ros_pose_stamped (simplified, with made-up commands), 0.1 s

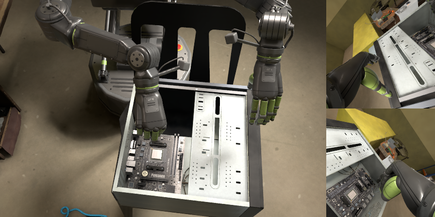R 612 132 666, 14 -7 -99, 95 28 11, 0, tips 21 45 80, 17 48 125, 6 44 74, -10 40 66, -22 38 60. L 509 404 687, 0 0 -100, -100 0 0, 96, tips 15 12 123, 21 -106 124, 4 -106 125, -13 -107 122, -28 -104 102. Camera 968 183 1428, -50 -4 -87, -5 100 -1
right_pose: {position: {x: 0.6118, y: 0.1324, z: 0.6665}, orientation: {x: 0.599, y: 0.797, z: 0.014, w: 0.076}}
right_gripper: {position: 0.0000}
right_thumb: {thumb_x: 0.0211, thumb_y: 0.0445, thumb_z: 0.0803}
right_index: {index_x: 0.0171, index_y: 0.0482, index_z: 0.1247}
right_middle: {middle_x: 0.0060, middle_y: 0.0437, middle_z: 0.0744}
right_ring: {ring_x: -0.0100, ring_y: 0.0405, ring_z: 0.0665}
right_little: {little_x: -0.0221, little_y: 0.0384, little_z: 0.0595}
left_pose: {position: {x: 0.5094, y: 0.4035, z: 0.6869}, orientation: {x: 0.707, y: -0.707, z: 0.000, w: 0.001}}
left_gripper: {position: 0.0960}
left_thumb: {thumb_x: 0.0150, thumb_y: 0.0120, thumb_z: 0.1231}
left_index: {index_x: 0.0211, index_y: -0.1056, index_z: 0.1242}
left_middle: {middle_x: 0.0040, middle_y: -0.1062, middle_z: 0.1253}
left_ring: {ring_x: -0.0126, ring_y: -0.1069, ring_z: 0.1215}
left_little: {little_x: -0.0282, little_y: -0.1044, little_z: 0.1022}

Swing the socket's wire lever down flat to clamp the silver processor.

finished: true
